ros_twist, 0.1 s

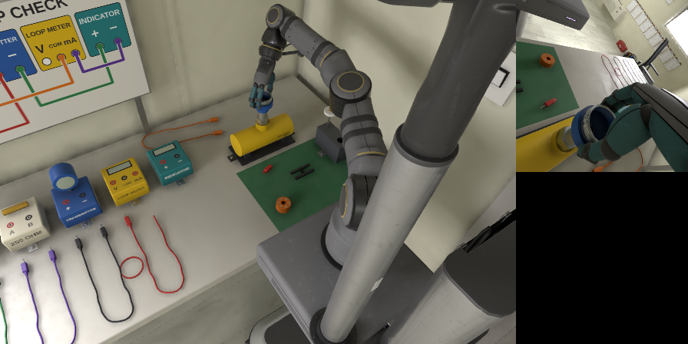R 536 -60 189, 0 0 -100, -46 89 0, 52, tips 13 8 104, 18 72 105, 3 72 105. Base. Camera -177 400 882, 54 -34 -77, -52 -85 0

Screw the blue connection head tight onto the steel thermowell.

twist: {linear: {x: 0.000, y: 0.000, z: 0.000}, angular: {x: 0.00, y: 0.00, z: -1.15}}
gripper: {position: 0.037}
thumb: {thumb_x: 0.000, thumb_y: 0.000, thumb_z: 0.000}
index: {index_x: 0.000, index_y: 0.000, index_z: 0.000}
middle: {middle_x: 0.000, middle_y: 0.000, middle_z: 0.000}
cmd_vel: {linear: {x: 0.000, y: 0.000}, angular: {z: 0.00}}
